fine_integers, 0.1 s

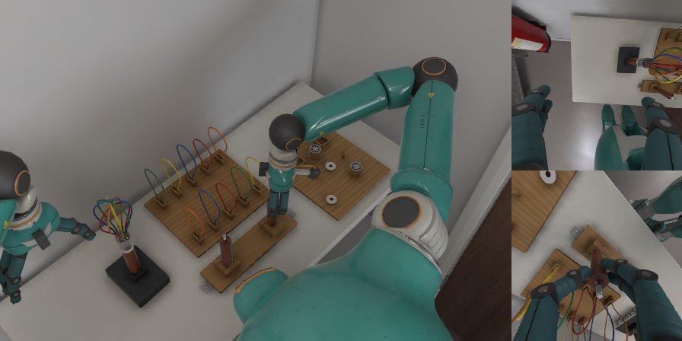R 346 -253 121, 3 7 -100, -70 71 3, 17, tips 0 -18 145, 12 13 145, -12 20 146. L 430 209 352, 2 1 -100, 0 -100 -1, 126, tips 0 75 145, 12 -74 147, -12 -74 147. Base. Camera -105 275 1155, 42 -43 -80, -72 -70 0
34610,-25340,12143,-11684,28582,839,1735,0,-1768,14476,1152,1312,14529,-1152,2042,14636,43006,20867,35172,-31324,-9,-251,12610,0,7514,14545,1151,-7404,14655,-1152,-7404,14655,0,0,0

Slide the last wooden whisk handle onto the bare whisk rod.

34611,-25358,12147,-11681,28586,830,3096,0,-2568,14576,1152,2412,14629,-1151,2842,14636,43008,20900,35176,-31325,-11,-256,12610,0,7514,14545,1152,-7404,14656,-1151,-7404,14655,-11,-17,0
